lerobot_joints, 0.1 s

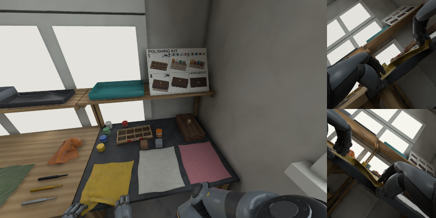R joints 34 14 -106 70 -46 -95 131, 456 36 7, 76 -6 -65, 65 -6 76, 9, tips 17 32 124, 24 58 125, 6 58 125, -14 62 121. L joints -16 22 -21 84 -8 27 22, 502 202 9, 69 -33 -65, -59 28 -76, 13, tips 17 -29 123, 25 -60 125, 6 -58 125, -14 -59 121. Torso joints 724. Base. Head -25 32. Camera 131 -38 720, 77 -36 -53, -42 -91 0
{"right_j1.pos": 33.9, "right_j2.pos": 13.6, "right_j3.pos": -106.1, "right_j4.pos": 69.7, "right_j5.pos": -46.2, "right_j6.pos": -94.6, "right_j7.pos": 130.9, "right_grip.pos": 10, "right_thumb_x.pos": 16.9, "right_thumb_y.pos": 32.3, "right_thumb_z.pos": 123.9, "right_index_x.pos": 24.5, "right_index_y.pos": 58.1, "right_index_z.pos": 125.1, "right_middle_x.pos": 5.6, "right_middle_y.pos": 58.4, "right_middle_z.pos": 124.6, "right_ring_x.pos": -13.9, "right_ring_y.pos": 61.6, "right_ring_z.pos": 120.7, "left_j1.pos": -16.4, "left_j2.pos": 22.2, "left_j3.pos": -21.2, "left_j4.pos": 84.2, "left_j5.pos": -8.1, "left_j6.pos": 27.0, "left_j7.pos": 21.7, "left_grip.pos": 14, "left_thumb_x.pos": 16.9, "left_thumb_y.pos": -29.3, "left_thumb_z.pos": 123.4, "left_index_x.pos": 24.7, "left_index_y.pos": -60.3, "left_index_z.pos": 124.7, "left_middle_x.pos": 5.6, "left_middle_y.pos": -58.1, "left_middle_z.pos": 124.7, "left_ring_x.pos": -13.6, "left_ring_y.pos": -58.9, "left_ring_z.pos": 120.9, "t1.pos": 723.7, "forward.pos": 0.0, "left.pos": 0.0, "turn_left.pos": 0.0, "pan.pos": -25.1, "tilt.pos": 32.0}

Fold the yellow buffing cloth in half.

{"right_j1.pos": 33.8, "right_j2.pos": 13.7, "right_j3.pos": -106.1, "right_j4.pos": 70.2, "right_j5.pos": -46.4, "right_j6.pos": -94.9, "right_j7.pos": 130.6, "right_grip.pos": 0, "right_thumb_x.pos": 16.9, "right_thumb_y.pos": 38.2, "right_thumb_z.pos": 123.9, "right_index_x.pos": 23.5, "right_index_y.pos": 51.7, "right_index_z.pos": 125.1, "right_middle_x.pos": 5.6, "right_middle_y.pos": 53.4, "right_middle_z.pos": 124.6, "right_ring_x.pos": -13.9, "right_ring_y.pos": 57.6, "right_ring_z.pos": 120.7, "left_j1.pos": -16.7, "left_j2.pos": 22.3, "left_j3.pos": -21.1, "left_j4.pos": 84.5, "left_j5.pos": -8.1, "left_j6.pos": 27.0, "left_j7.pos": 21.8, "left_grip.pos": 6, "left_thumb_x.pos": 16.9, "left_thumb_y.pos": -33.3, "left_thumb_z.pos": 123.4, "left_index_x.pos": 24.7, "left_index_y.pos": -55.3, "left_index_z.pos": 124.7, "left_middle_x.pos": 5.6, "left_middle_y.pos": -53.1, "left_middle_z.pos": 124.7, "left_ring_x.pos": -13.6, "left_ring_y.pos": -53.9, "left_ring_z.pos": 120.9, "t1.pos": 723.7, "forward.pos": 0.0, "left.pos": 0.0, "turn_left.pos": 0.0, "pan.pos": -25.1, "tilt.pos": 32.0}
